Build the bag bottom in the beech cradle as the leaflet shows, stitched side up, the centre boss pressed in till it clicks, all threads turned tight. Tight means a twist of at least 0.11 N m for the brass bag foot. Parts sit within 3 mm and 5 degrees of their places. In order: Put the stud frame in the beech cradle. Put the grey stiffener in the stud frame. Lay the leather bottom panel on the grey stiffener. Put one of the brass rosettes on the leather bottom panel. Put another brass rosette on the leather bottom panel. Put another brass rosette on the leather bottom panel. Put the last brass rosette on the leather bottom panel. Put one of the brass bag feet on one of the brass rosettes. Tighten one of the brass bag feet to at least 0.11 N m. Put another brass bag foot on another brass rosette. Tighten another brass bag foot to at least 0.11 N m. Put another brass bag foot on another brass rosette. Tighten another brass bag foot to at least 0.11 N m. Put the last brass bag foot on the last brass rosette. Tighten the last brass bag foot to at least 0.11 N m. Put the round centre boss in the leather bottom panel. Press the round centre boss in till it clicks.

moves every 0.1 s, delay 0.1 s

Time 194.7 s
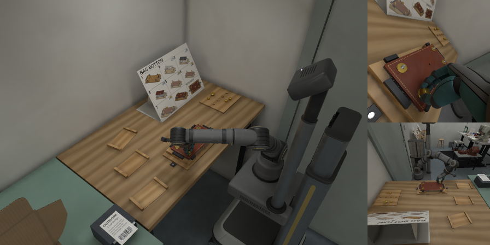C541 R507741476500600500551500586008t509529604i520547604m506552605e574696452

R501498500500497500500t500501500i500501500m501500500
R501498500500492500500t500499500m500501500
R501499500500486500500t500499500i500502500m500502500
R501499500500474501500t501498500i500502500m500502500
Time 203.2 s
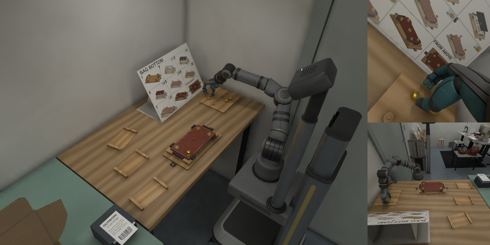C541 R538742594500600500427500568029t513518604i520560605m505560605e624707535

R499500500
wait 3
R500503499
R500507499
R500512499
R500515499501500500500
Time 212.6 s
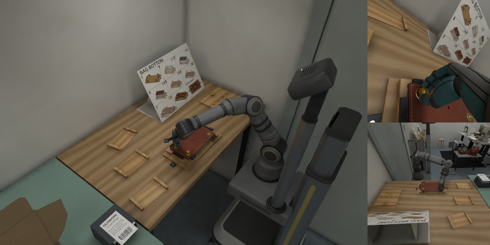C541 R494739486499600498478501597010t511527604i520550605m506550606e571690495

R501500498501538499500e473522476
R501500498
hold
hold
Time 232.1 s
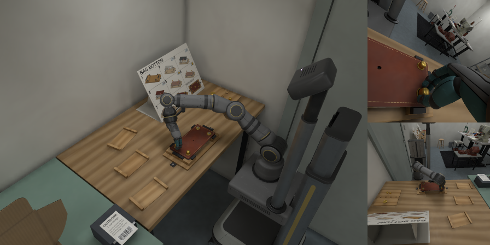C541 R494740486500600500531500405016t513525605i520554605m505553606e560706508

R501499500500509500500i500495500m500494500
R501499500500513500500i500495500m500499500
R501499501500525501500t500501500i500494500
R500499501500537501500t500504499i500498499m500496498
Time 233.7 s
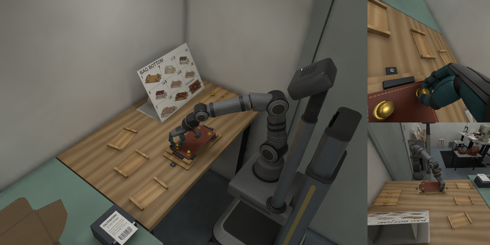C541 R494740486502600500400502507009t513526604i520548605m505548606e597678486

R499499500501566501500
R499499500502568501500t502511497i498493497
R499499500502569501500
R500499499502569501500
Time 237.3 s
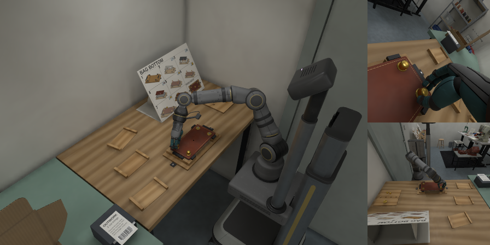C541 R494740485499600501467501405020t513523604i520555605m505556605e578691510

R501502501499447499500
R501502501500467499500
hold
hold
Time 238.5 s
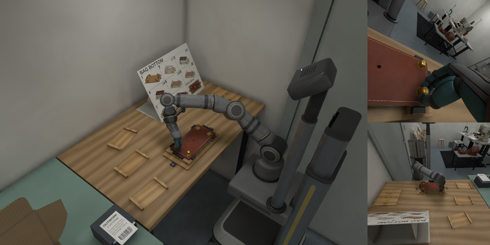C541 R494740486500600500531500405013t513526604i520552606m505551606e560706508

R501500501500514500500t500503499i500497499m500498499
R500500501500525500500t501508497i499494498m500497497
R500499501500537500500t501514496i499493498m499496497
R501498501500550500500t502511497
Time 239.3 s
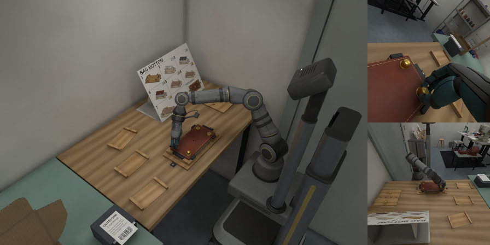C541 R494740486501600500457501410010t512527604i520550605m505549605e580689509

R501499501500568501500m500496498
R501499501500566501500
R501499500500563501500t504513496i499494498
R501499499500560500500
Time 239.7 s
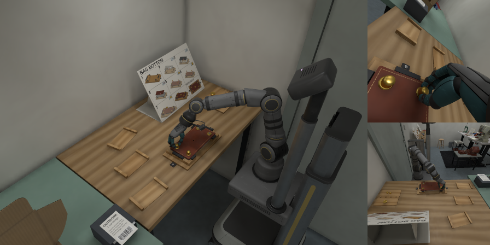C541 R494740486501600500406501465010t512528604i520550605m505549605e594680492

R500499499500558500500
R500499499500558501500
R499499499501562501500
R499499499502565501500t504511496i498492497
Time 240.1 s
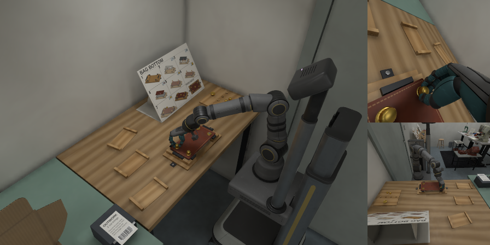C541 R494741486502600499405502531009t512528604i520551605m505549605e596679486

R498499500502568501500
R498499500502569501500
R498499500502569501500
R499499500502569500500
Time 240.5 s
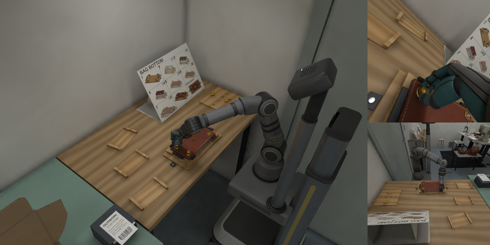C541 R494740486501600498451502587010t512527604i520551605m505549604e584682489

R499499500502569499500
R500500499502561499500
R500500499502541499500
hold
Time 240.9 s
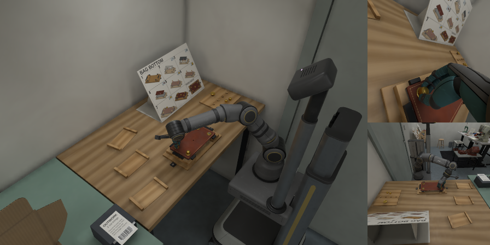C541 R494740486500600499524501597010t512528604i520551605m505549605e565694486

R501499500
hold
hold
R500499501500498500500t503509498i499494498m500497499
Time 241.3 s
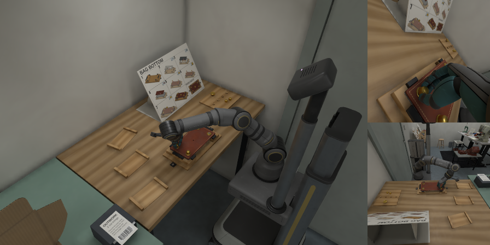C541 R494740486500600500541500591010t512528604i520551605m505549604e560698484

R500499501500495500500t501504499i500497499m500499499
R500499501500489500500t500499500i500501500m500501500
R500499501500481500500m500501500e513488508
R500499501499467500500t500498500i500501500m500502500
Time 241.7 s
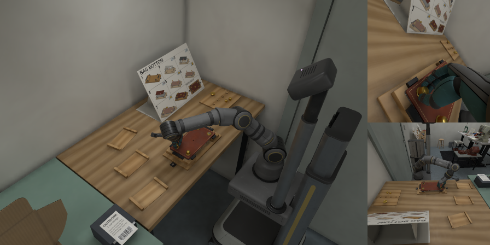C541 R494740486500600500537500593011t512527604i520552605m505550605e561697484

R500499501499453500500t500498500i500502500m500502500
R501499500500442500500m500502500
R501499500500437500500
R501499500500435500500
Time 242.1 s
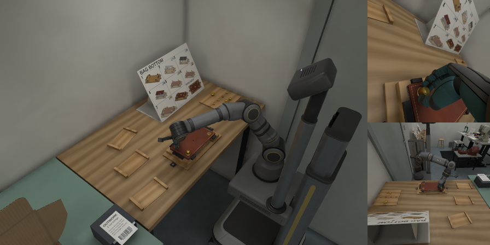C541 R494740486500600500492500600016t512525604i520554605m505552605e572689488

R501499500500435500500
R501499500500434501500
R501499501499434501500m500501500
R500499501499437501500
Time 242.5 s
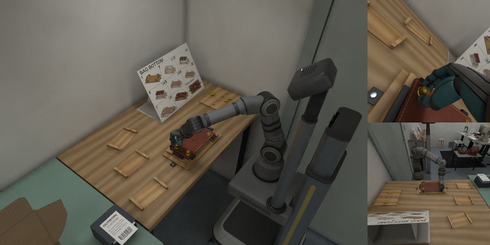C541 R494741486501600500427501568017t512525604i520555605m505553605e590680488

R499498501500440502500
R498498502500441502500
R498498502500439502500m500499500
R498498501499437501500
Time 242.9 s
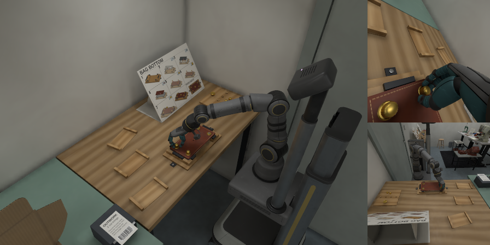C541 R495741486502600500400502505018t512525604i520555605m504554605e597679486

R499498500499435501500e473514549
R499498500499433501500m500501500
R500499501498433501500t500499500
R500499502498433501500m501502500
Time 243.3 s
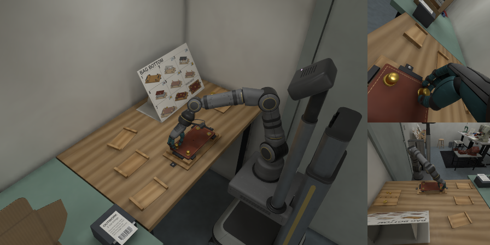C541 R494740485501600501421501438017t512524604i520555605m504553605e590682499

R500500502499433500500
R500501502500433500500
R500502502500434499500
R501503501500447499500
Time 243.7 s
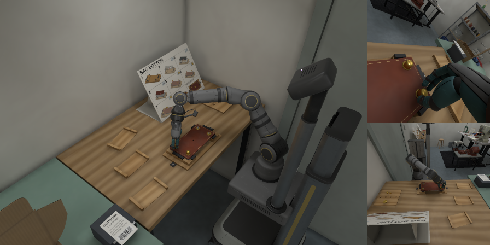C541 R494739486499600500476500403020t512523604i520555605m505555605e573695512

R501503501501467498500
Ri500501500
R502501501
hold
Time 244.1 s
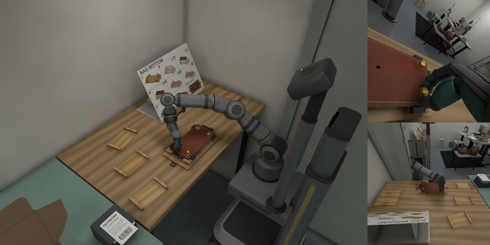C541 R494740486500600500531500405019t512523604i520555605m505555605e560707509

R501500500500500500500t500500501
hold
hold
R500499501500501500500t500503500i500496500m500498501
R500499501500502500500t500506500i500495500m500496501
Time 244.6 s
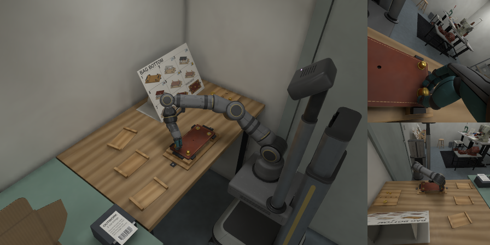C541 R494740486500600500532500405020t512523605i520556605m505555605e559707509

R500499501500504500500t500506500i500495500m500495500
R501499500500505500500t500501500i500494500m500494500
R501499500500508500500i500495500m500494500
R501500500500513500500t501505499i499499500m500499500
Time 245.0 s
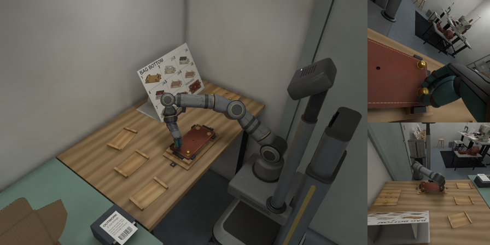C541 R494740486500600500528500404013t512525605i521550606m505550606e560706509

R501500501500525500500t501512497i499498499m500499498
R500499501500537500500t502517495i499497498m500497497
R501499501500550500500t502518494i499494497m499494496
R501499500500560500500t503515495i499495498m499493497
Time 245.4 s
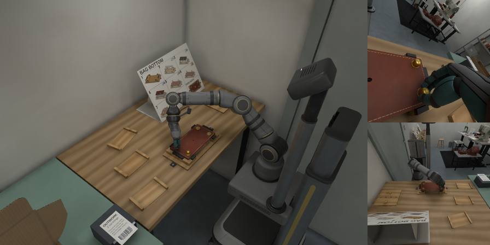C541 R494740486500600500506500400011t512526605i520550606m506551605e567700512

R501499500500565501500t502512497i499497499m499495498
R501499500500568501500i499496499m500495498
R500499500500568501500t503514496m500495498
R500499501500568500500t504515495i499495498m500494498
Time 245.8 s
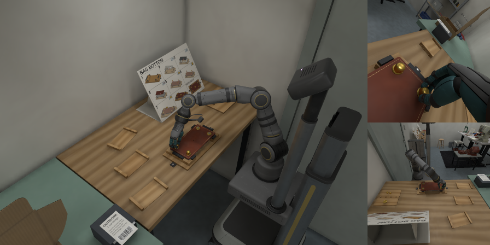C541 R494740486501600501433501426010t511527605i520549605m505550605e585686506

R500499501500565501500t504516495i499494498
R500499500500562501500
R500499500500559501500t504515495m500493497
R500499499500558501500
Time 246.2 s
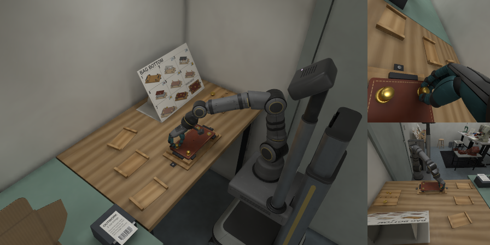C541 R494741486501600500400501491009t511528605i521550605m505550605e596679489

R500499500500559501500
R499499500501562501500
R498499501502565501500
R498499501502568501500
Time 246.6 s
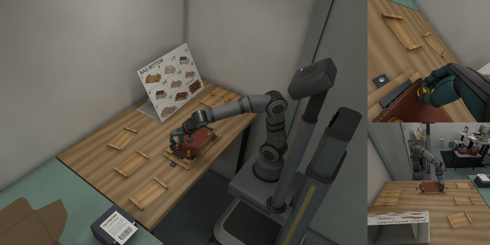C541 R494741486501600498416502554009t512529604i521550605m505551605e595679486

R498499501502569501500
R499499501502569500500
R499499501502569500500
R500500501502569499500
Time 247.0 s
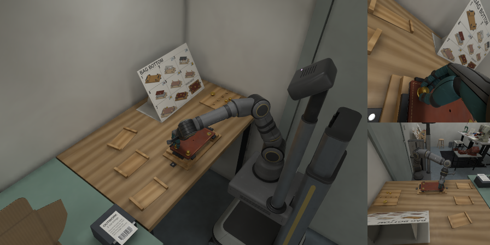C541 R494740486500600498478502597009t512529604i521550605m505551605e579685489

R501500501502561499500
R501500500501541499500
R501500500501521499500
Rt504514496i498492497
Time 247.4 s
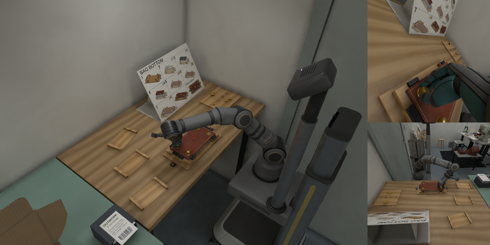C541 R494740486499600500536501593009t512529604i521550605m505551605e562696485

Rt504510497i498494498m500494498
Rm500495498
Rt503508497i498495498
R500499501500498500500t501504499i499498499m500498499
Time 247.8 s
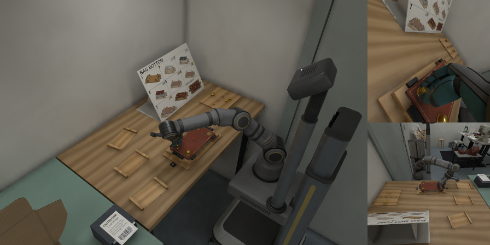C541 R494740486500600500542500591010t513528605i521550605m506550605e560698484

R500499501500496500500t499500500i501500500m500501500
R500499501500490500500t500499500i500501500e507493506
R501499501500483500500t500499500i500501500m500502500
R501499501499469500500t500498500i500502500m500502500
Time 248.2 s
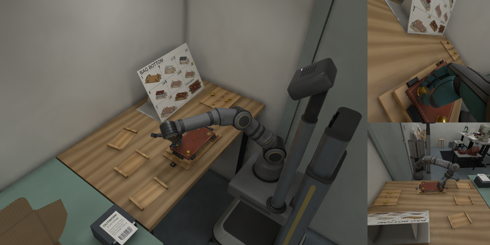C541 R494740486500600500536500593013t512526605i521552606m505552605e561697485

R500499501499456500500t500496500i500504500m500505500
R500499501499444500500m500505500
R501499501500438500500i499502500m500503500
R501499501500435501500t501499500m499500500
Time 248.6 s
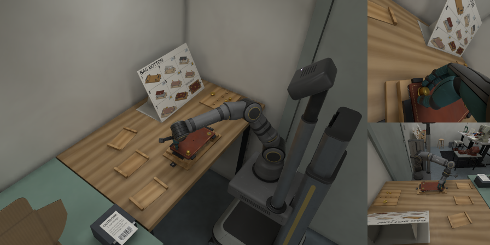C541 R494740486500600499496501600020t512523605i521555606m505556605e571689488

R502499500500434501500t501500500m500499500
R501499500500434501500
R501499500500434500500
R501499501500437501500
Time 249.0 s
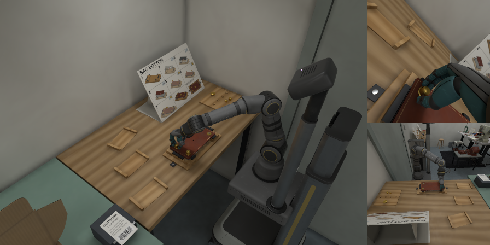C541 R494741485501600500423501563021t513522605i520556606m505556605e589680488

R500498502499439502500
R498497503499441502500m500499500
R498497503499440502500
R497498502499438502500e483508536
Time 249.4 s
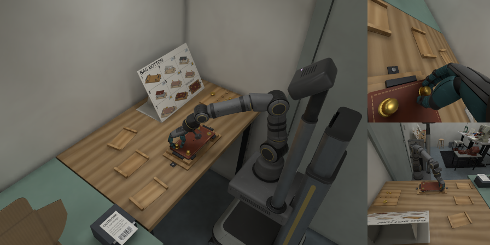C541 R495741486502600501400502499021t513522605i520556606m505556605e597678486

R498498501498436501500
R499497501498434501500
R499497501498433501500
R500498502498433500500
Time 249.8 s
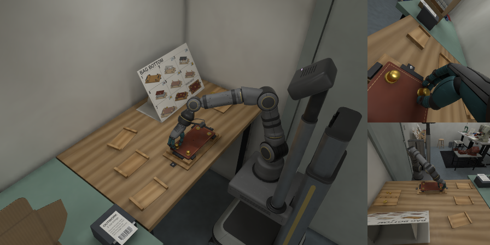C541 R494741485500600501425501434021t513522605i520556606m505556605e590682499

R500500502498434500500
R500501502499434499500
R500501502499434499500
R501502502500443499500
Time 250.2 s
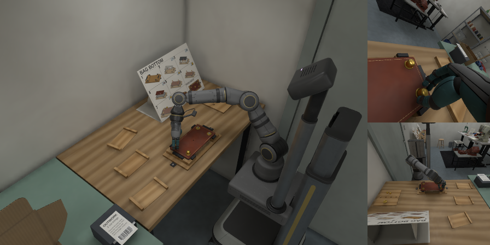C541 R494740486499600500491500400021t513522605i520556606m505556605e574695512

R501503501500463499500
hold
hold
hold
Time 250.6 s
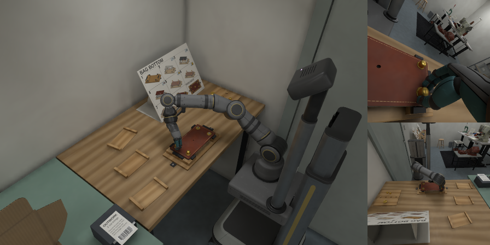C541 R494741486499600500532500405021t513522605i520556606m505556605e560706510

R501499501
Rt500504500i500497500m500497500
R501499501500501499500t500506500i500494500m500495500
R500499501500502500500t500506500i500494500m500495500
R500499501500503500500t500501500i500494500m500495500
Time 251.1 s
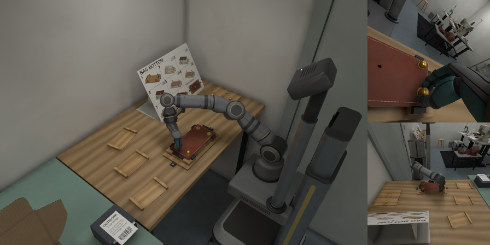C541 R494740486500600500532500405016t513525605i520553606m505553605e560707509

R500499501500505500500i500494500
R501499500500508500500t500507498i499497499m500498499
R501500501500513500500t501513496i499496498m500496498
R500499501500524500500t501518494i498494497m499494497
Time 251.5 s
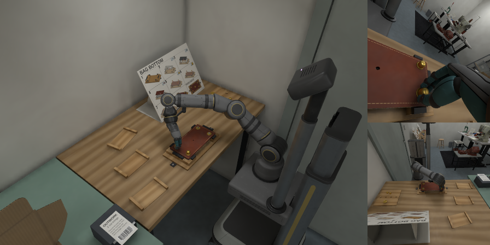C541 R494740486500600500527500404012t513525605i521549606m505550606e561706510

R500499500500536500500t502517495
R500498500500549500500
R501498500500559500500t503515495
R501499500500564500500m500494497
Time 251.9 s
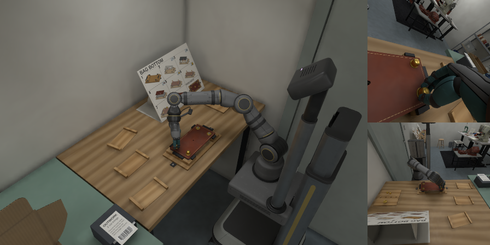C541 R494740486500600500493500400010t512527605i520549606m505550606e570698513

R501499500500567500500
R500499501500568501500
R500499501500568501500
R500499501500566501500
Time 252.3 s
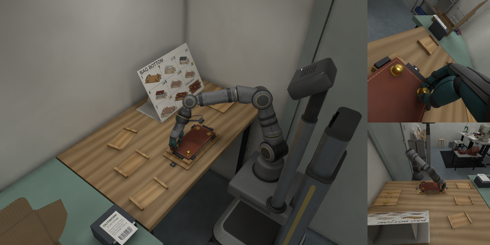C541 R494741486501600500427501431009t512528605i520549606m505549605e588684503

R500499501500563501500
R500499500500560501500
R500499500500558500500
R500499500501558500500
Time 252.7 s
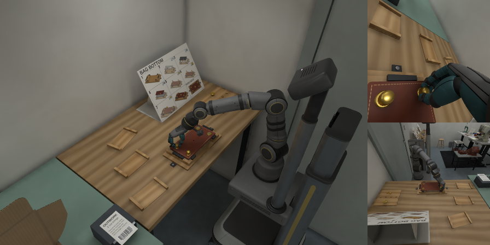C541 R494741486501600500400501498009t512528604i520550606m505550605e596679487

R500499500501561501500
R499499501502565501500i498492497
R499499501502568501500
R498499501502569501500
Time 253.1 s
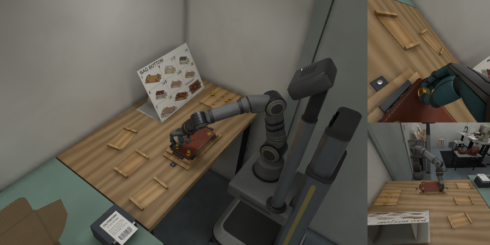C541 R494741486501600498420502561009t512528604i520550606m505550605e592679487

R499499501502569500500
R499500501502569500500
R500500500501569499500e438542491
R501500500501562499500
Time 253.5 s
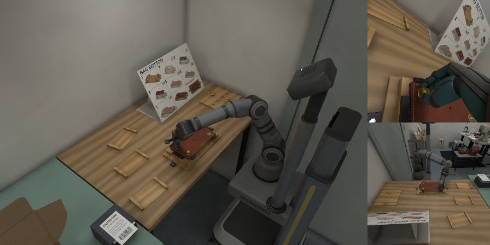C541 R494740486500600499485501599009t512528604i520550606m505550605e574687488

R501500500501543499500
hold
R501500500501508499500
hold
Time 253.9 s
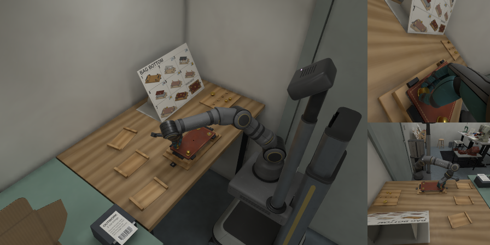C541 R494741486500600500540500592009t512528604i520550606m505550605e560698485

hold
R501500500500498500500t503512496i499492497m500495498
R501500501500495500500t501506499i500496499m500498499
R501499501499489500500t500499500i500501500m500501500
